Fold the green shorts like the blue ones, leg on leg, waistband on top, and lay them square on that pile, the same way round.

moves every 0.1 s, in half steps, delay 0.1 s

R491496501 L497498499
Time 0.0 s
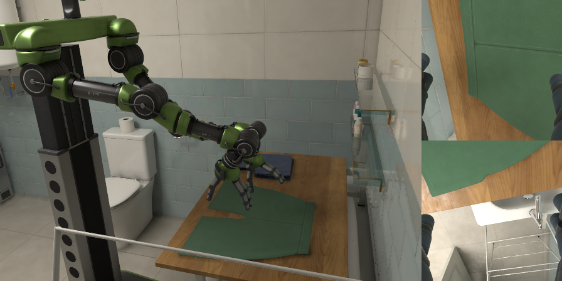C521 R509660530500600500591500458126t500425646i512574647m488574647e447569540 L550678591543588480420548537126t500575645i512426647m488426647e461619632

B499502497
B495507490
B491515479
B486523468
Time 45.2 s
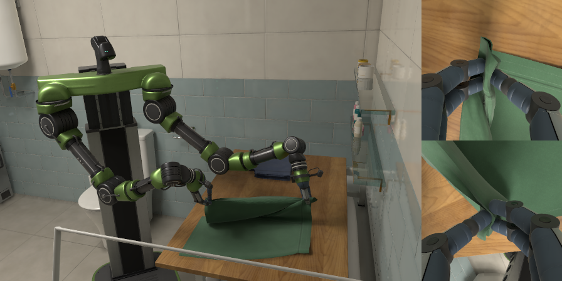C521 R489687577538590520444539427000t500491644i512505646m488505646e387678591 L591694580525597506487509401001t500505645i512486646m488487646e504665627

R502498538500504500500 L504496530502504499500 B514491504
R501496539 L503496531 B514491504
R502498538 L504498533 B514491503
R502498538 L503496531500502500500 B514491503
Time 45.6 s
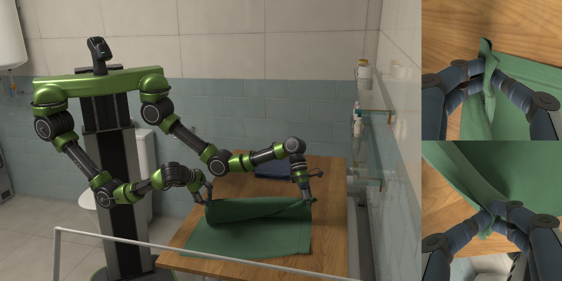C521 R489687577538591519444539427000t500491644i512505646m488505646e386679587 L591693580525597506487510401001t500505645i512486646m488487646e503666624

R503498536499502498500 L503496528 B514491504
R500498535 L503496528500502500500 B514491504
R501498537500502500500 L503498528 B514491503
R500496535502502499500 L503498528500504500500 B513491503
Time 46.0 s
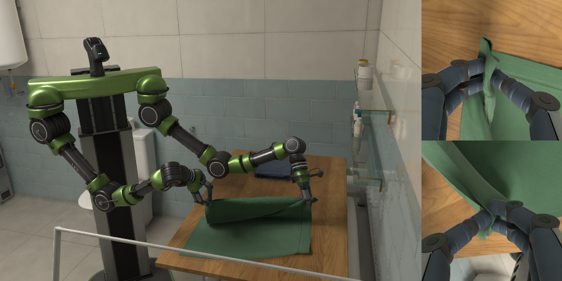C521 R489687577538590519444539427000t500491644i512505646m488505646e385681583 L591693579525597506487510401001t500505645i512486646m488487646e502666620

R502498534 L503498528 B513492504
R502498534500502500500 L503496528 B513492504
R502498534500502500500 L503496528 B513492503
R501498532 L502498527500502500500 B512492503
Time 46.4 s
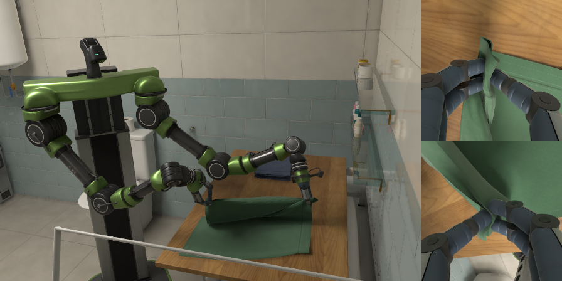C521 R489687577538590520444539427000t500491644i512505646m488505646e384681579 L592693579525597506487509401001t500505645i512486646m488487646e502667617

R500498531 L501496525 B511493503
R501498532499502498500 L501496525 B511493503
R502498529 L503496524499502498500 B511493502
R501498528500502500500 L502498522 B511493503
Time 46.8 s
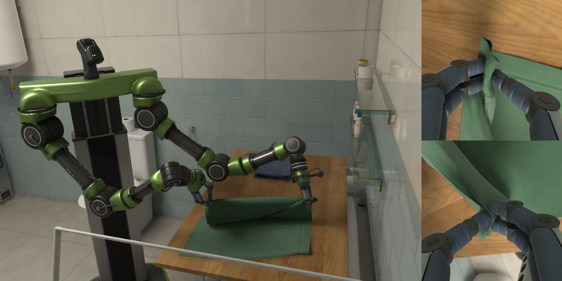C521 R489687577538590519444539427000t500491644i512505646m488505646e383682576 L591693579525597506487509401001t500505645i512486646m488487646e501667614

R500498526500502500500 L501498521 B510493503
R501496528 L502496522500502500500 B510493503
R500496526 L502496522 B510494502
R501496525 L503496520500502500500 B509494502
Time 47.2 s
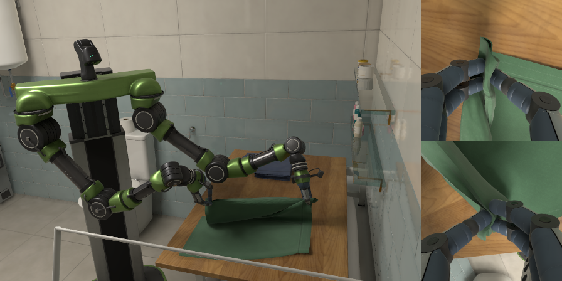C521 R489687577538590519444539427000t500491644i512505646m488505646e383682573 L591693579525597506487509401001t500505645i512486646m488487646e500667612

R502498522502502499500 L502498518 B508495502
R500498523 L502498518500502500500 B508495502
R499498522 L500496519 B508495502
R500498519 L500496516 B507495502
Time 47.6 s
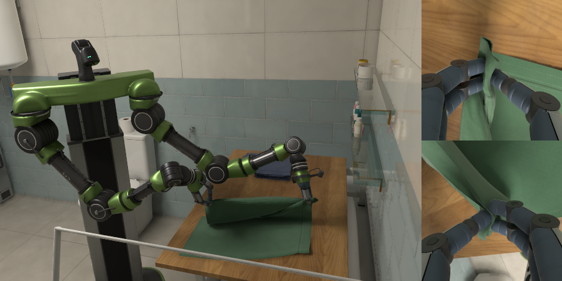C521 R489687577538590520444540427000t500491644i512505646m488505646e382683570 L592694579525597506487509401001t500505645i512486646m488487646e500667610

R499498517500502500500 L499496514 B506496502
R499498517 L501496513 B506496501
R499498517 L501498513500502500500 B506496501
R499498514 L500498512 B505497501
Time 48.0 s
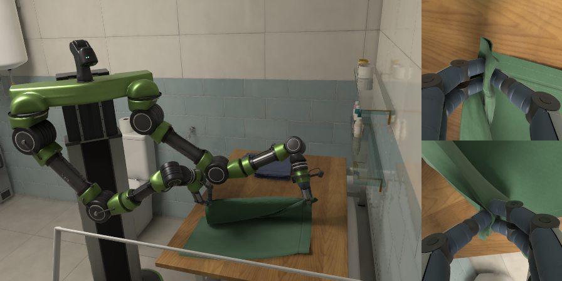C521 R489687577538590520443540428000t500491644i512505646m488505646e382683568 L592693579525597506487509401001t500505645i512486646m488487646e500667608

R497498511 L499498510 B504497501
R498498513 L499498510 B504497501
R497496511 L499496510 B504498501
R498498508 B503499501
